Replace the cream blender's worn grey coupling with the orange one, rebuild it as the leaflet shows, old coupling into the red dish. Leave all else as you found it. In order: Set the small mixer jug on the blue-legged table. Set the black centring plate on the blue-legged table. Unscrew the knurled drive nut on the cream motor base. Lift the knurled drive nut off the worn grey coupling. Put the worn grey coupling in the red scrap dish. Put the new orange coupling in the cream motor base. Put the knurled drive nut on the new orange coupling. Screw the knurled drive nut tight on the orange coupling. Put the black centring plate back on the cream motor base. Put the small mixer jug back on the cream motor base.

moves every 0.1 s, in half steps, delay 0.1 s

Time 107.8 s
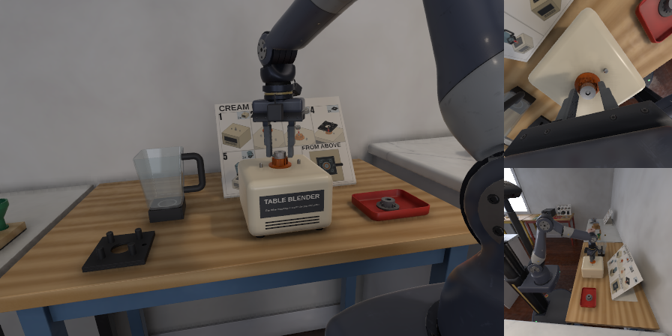C517 R512543416500600500595500469040e545446348

R502484498
R498472498500498500500
R486462495500488500500
R471458490500478500540
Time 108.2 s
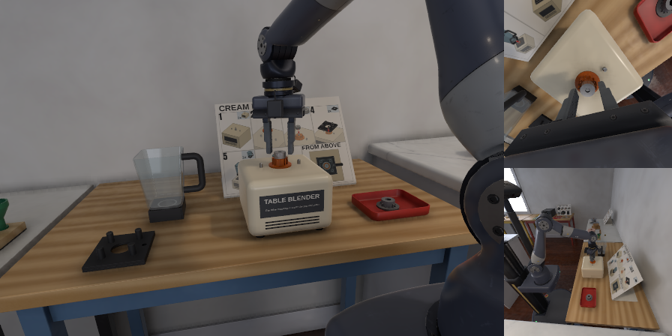C517 R512540416500600500595500470040e546445346

R443472480500470500540
R418492470500466500540
R402506467500464500540
R400514466500464502540
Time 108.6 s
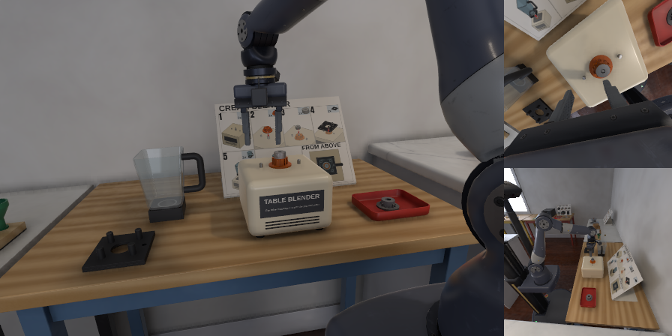C517 R497534411501600500600499494067e539446344

R398522464500464502539
R400530464500464500500
R402534467500464500500
R406536469500464502500
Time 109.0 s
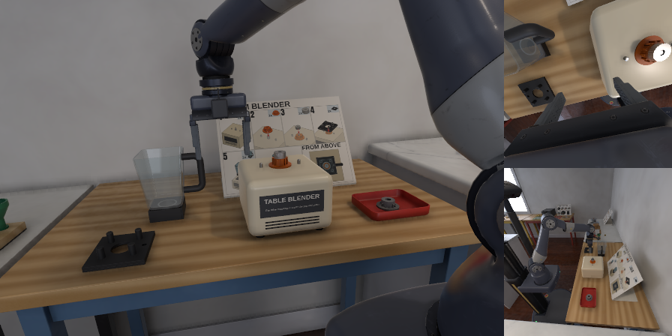C517 R474540403501600500598499522103e527451346

R404538467500464502500
R404538467500464502500
R404540467500462502500
R408540469500464502500
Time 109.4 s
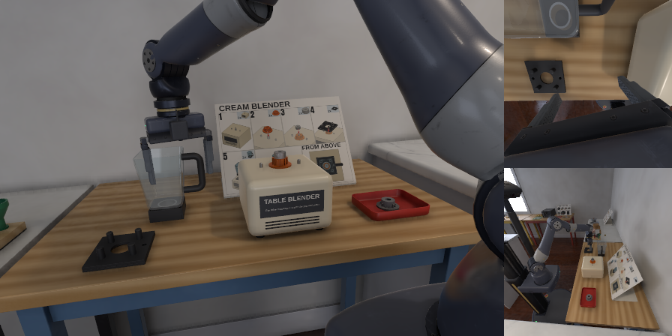C517 R453549395501600500588499548110e514460347

R410548469500464502500
R414556469500464502500
R426558474500466500500
R438558477500470500500
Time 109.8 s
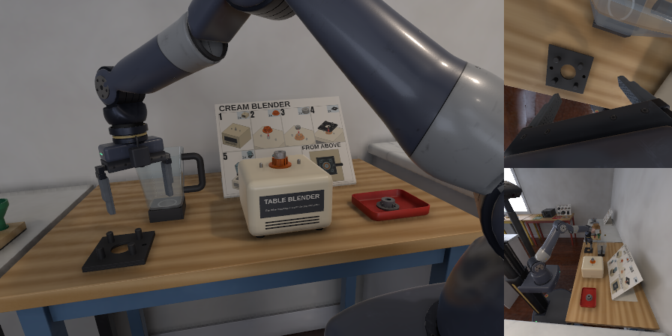C517 R433560388500600500571500570110e500473347

R459542485500478502500
R477524492500488502500
R490510497500494502500
hold
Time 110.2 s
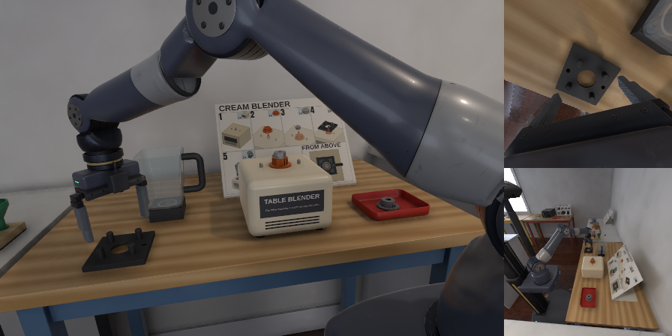C517 R424569385501600500560500580110e495480347

R502498498
hold
R502500498
R502508500
R502518500
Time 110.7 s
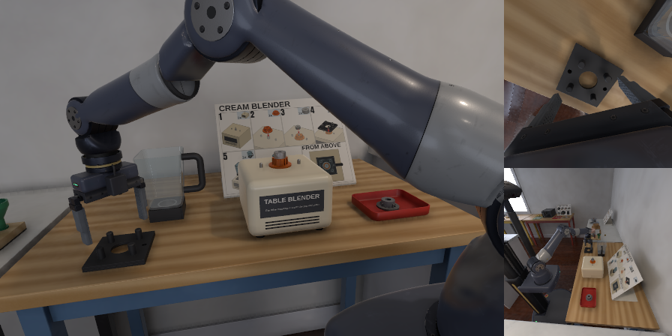C517 R424569385500600500560500580110e494481348

R502530500
R502538500
R502534500
R502524498
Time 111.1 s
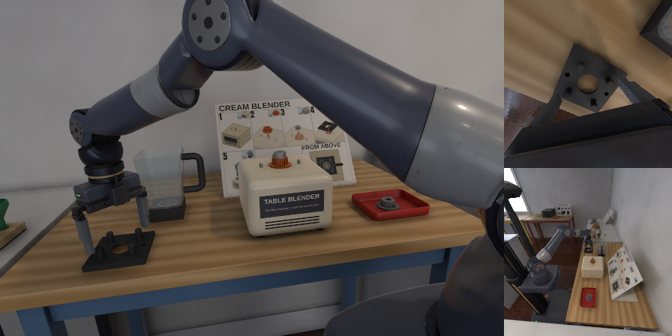C517 R424577385500600500560500580110e493484349

R502512498
hold
hold
R502496498500500500460
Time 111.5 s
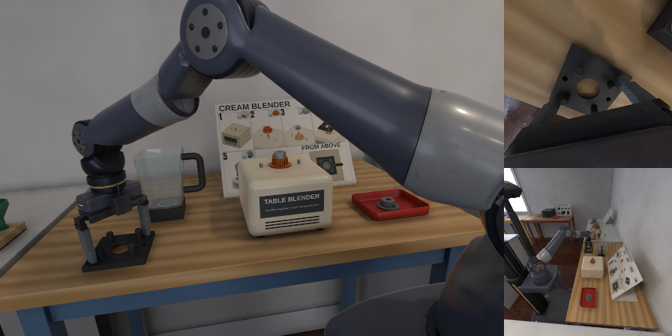C517 R424579385500600500560500580110e492485349

R502498498500500500460
R502498500500500500460
R502498500500500500460
R502496498500500500490
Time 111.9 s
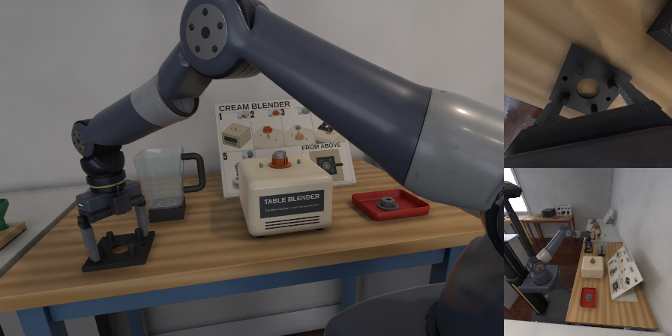C517 R424579385500600500560500580098e492485349

R502486498500500500490
R504470500500500500490
R514446503
R528424506
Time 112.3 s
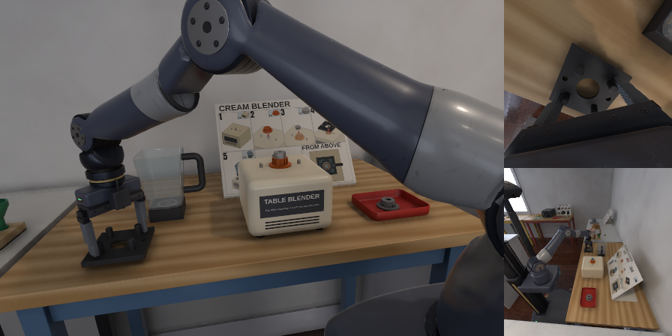C517 R425573386500600500560500580098e494481348

R543412511
R555410516
R561410519
R563414519
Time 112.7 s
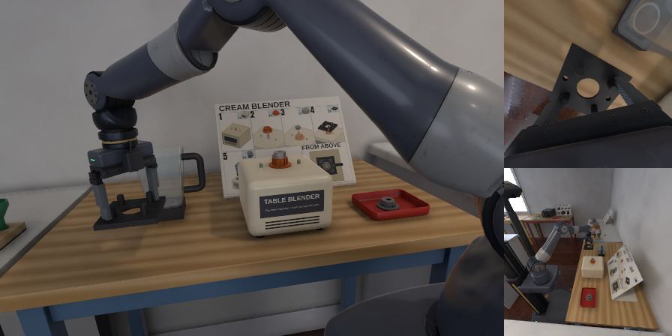C517 R436554389500600500560500580098e504468347

R565412519
R565414519
R573424521
R582436524
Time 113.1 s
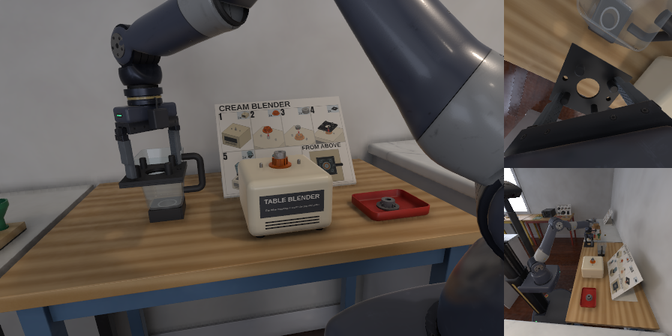C517 R448538394500600500560500580098e513459346

R590458527
R596478529
R602492532
R602498532
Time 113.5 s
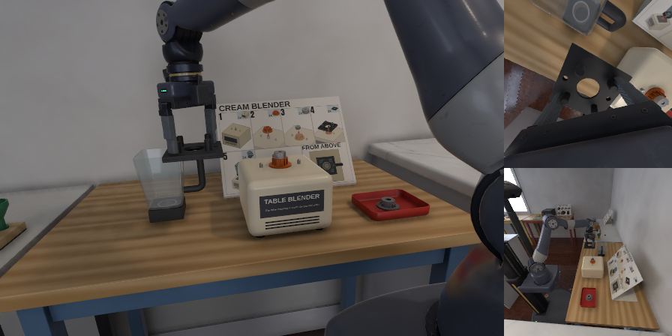C517 R468531401500600500560500580098e526451344

R604498534
R604498532
R604500532
R600500532
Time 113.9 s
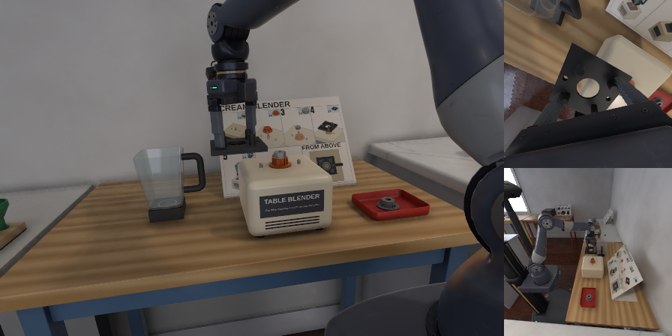C517 R493531410500600499560500580098e540445344

R594500529
R582502524
R557504516502500500500
R533508509
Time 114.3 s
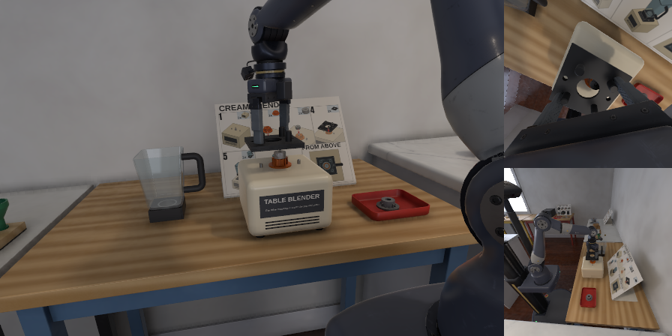C517 R509532415500600500560500580098e545444344

R516506503
hold
hold
hold
hold
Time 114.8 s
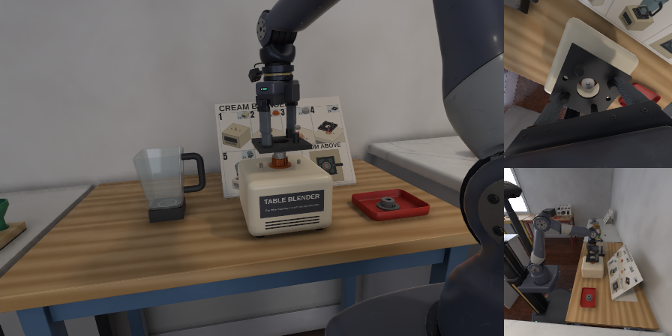C517 R512533416500600500560500580098e547444344

R502506500500498500500
R502516500
R502526498
R502530498
R500532500
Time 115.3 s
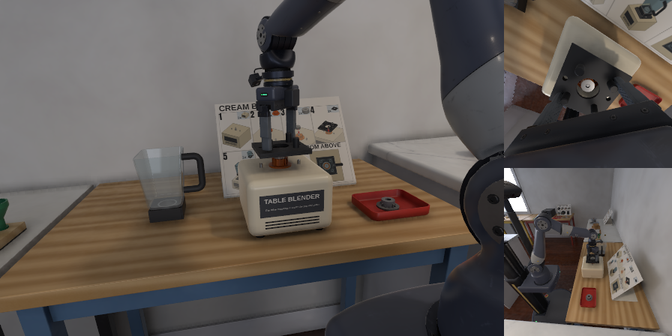C517 R512537416500600500559500581098e546445346

R500534498
R502528498
R502520498
hold
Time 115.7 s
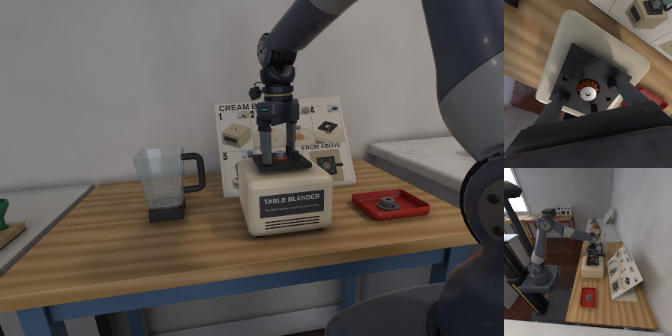C517 R512544417500600500559500581098e545446349

R502502498
hold
hold
R502502500500500500512
hold
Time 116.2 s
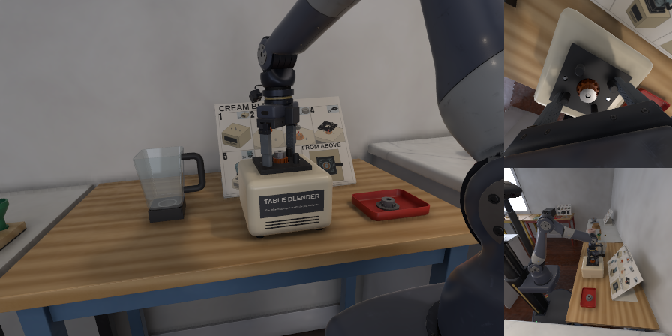C517 R512545416500600500559500581103e545446349

hold
hold
R500494498
R500482498
R502470498
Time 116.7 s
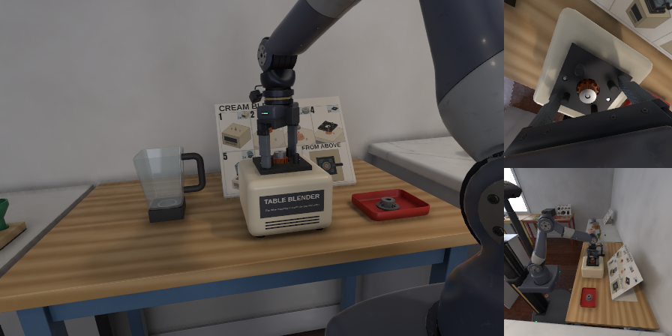C517 R512544416500600500559500581110e545446348

R502464498500498500500
R496460502500490500500
R484462505500482500500
R465472511500476500460
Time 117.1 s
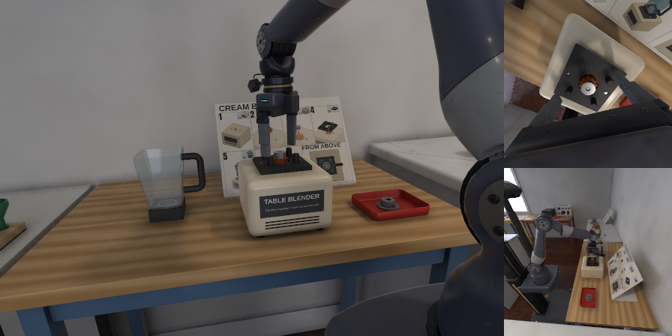C517 R512538417500600500556500583110e546445346

R440488520500470500460
R422498526500468500460
R414500528500466502460
R416500528500466502460
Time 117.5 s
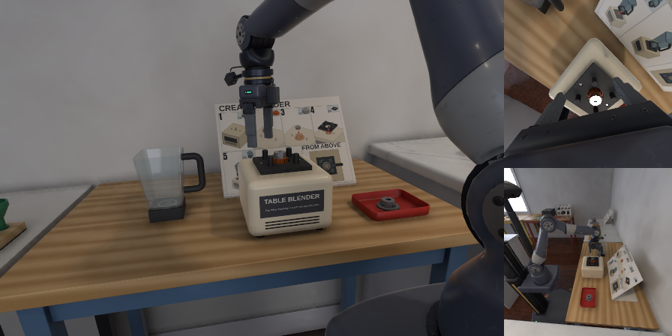C517 R496534421501600500534500594085e537451353

R416500528500464500462
R416502528500466500500
R416502528502466502500
R420500526502468502500
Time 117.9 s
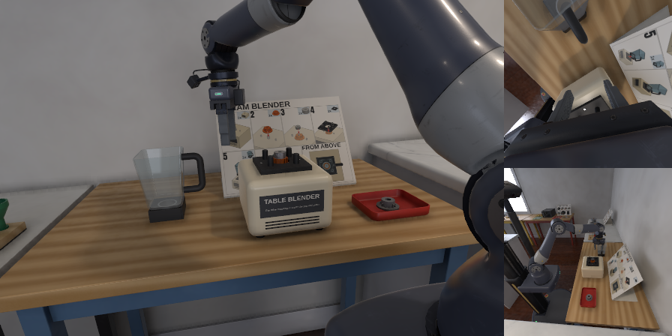C517 R479535427501600499511500599055e528459359

R428500523500470502500
R444500520500476500500
R465498513500486500500
R484498505500492502500
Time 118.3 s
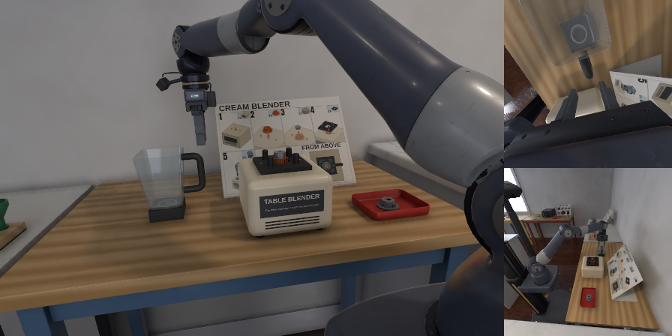C517 R462535432501600500487501599042e516475367

R496498500
hold
hold
hold
